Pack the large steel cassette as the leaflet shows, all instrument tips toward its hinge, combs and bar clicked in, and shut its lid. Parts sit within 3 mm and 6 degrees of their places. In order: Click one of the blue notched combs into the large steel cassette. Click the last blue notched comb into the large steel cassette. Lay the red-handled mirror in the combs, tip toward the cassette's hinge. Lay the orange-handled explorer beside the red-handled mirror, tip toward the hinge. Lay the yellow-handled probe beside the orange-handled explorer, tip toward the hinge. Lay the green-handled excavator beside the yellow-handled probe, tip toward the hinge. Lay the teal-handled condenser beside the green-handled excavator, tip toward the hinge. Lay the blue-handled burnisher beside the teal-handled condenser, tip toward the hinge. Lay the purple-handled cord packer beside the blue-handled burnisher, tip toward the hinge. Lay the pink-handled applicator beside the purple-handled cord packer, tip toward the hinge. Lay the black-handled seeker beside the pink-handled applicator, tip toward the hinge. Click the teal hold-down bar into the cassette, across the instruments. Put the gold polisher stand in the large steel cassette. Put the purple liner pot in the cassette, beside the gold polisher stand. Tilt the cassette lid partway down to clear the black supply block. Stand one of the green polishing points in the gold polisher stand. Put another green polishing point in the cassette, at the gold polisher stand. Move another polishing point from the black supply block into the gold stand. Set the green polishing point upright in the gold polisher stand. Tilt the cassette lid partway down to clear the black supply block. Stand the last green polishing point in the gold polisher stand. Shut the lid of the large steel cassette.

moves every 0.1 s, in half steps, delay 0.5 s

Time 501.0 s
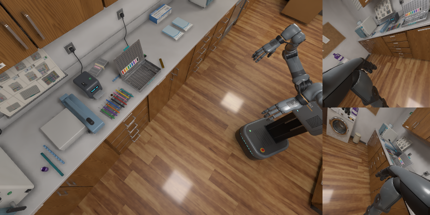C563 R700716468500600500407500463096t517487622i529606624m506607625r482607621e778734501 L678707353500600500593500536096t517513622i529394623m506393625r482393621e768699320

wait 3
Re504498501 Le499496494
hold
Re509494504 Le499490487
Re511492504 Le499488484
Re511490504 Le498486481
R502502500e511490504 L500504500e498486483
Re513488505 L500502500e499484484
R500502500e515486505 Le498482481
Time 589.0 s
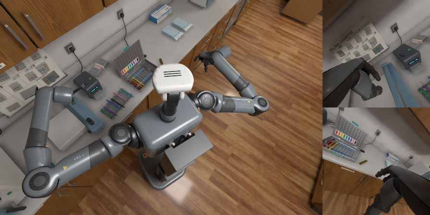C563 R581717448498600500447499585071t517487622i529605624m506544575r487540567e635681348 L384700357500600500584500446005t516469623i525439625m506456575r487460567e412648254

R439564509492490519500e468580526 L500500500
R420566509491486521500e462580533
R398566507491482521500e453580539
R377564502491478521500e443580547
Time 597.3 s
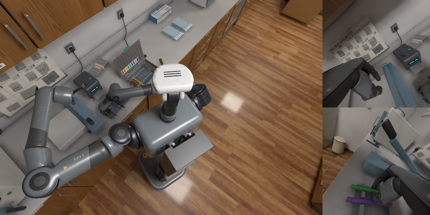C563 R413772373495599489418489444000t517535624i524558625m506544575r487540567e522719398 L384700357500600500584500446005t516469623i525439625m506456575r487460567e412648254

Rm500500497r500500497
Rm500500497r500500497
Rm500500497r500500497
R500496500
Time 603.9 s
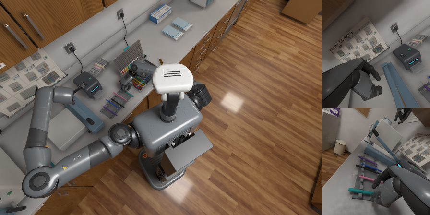C563 R445766421490598482418482446004t516532624i525561625m506544575r487540567e549715413 L384700357500600500584500446005t516469623i525439625m506456575r487460567e412648254

R500516500500498502500
R500518500
R498516498500500500500
R499514496
R498512498
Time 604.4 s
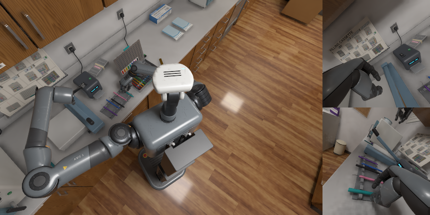C563 R444767421490598482418482446004t516532624i525561625m506544575r487540567e549716413 L384700357500600500584500446005t516469623i525439625m506456575r487460567e412648254

hold
R500502500
Rt500503500i499496500
Rt500505500i499493500
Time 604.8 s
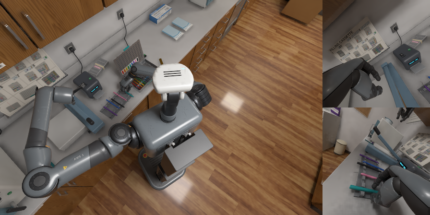C563 R444771421489598482418481445004t516532624i525561625m506544575r487540567e548717412 L384700357500600500584500446005t516469623i525439625m506456575r487460567e412648254

Rt500501500
Rt501503499i500496498
Rt501507498i499493497m500500499r500500498
Rt501510497i499491496m500500497r500500497
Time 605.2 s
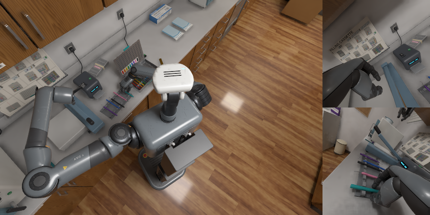C563 R444772421489598482418481445004t516532624i525561625m506544575r487540567e548717412 L384700357500600500584500446005t516469623i525439625m506456575r487460567e412648254

Ri499492497r500500497
Rt501511497m500500497r500500497
R500500500t502510497m500500497r500500497
Rm500500497r500500497
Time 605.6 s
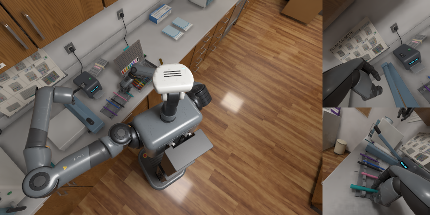C563 R444772421489598482418481445002t516532624i524557626m506544575r487540567e548717412 L384700357500600500584500446005t516469623i525439625m506456575r487460567e412648254

R500498500m500500497r500500497
R502484502m500500497r500500497
R507468508m500500497
R522454529498502500500m500500497r500501498
R542452554496506499500i499492497m500500497
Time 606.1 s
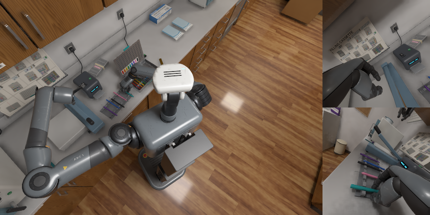C563 R444772421489598482418481445001t516532624i524556625m506544570r487540562e548717412 L384700357500600500584500446005t516469623i525439625m506456575r487460567e412648254

R557466576496508501500m500501498
R568488590496508501500m500501498r500501499e535480518
R571506595498506500500
R566512594500506498500
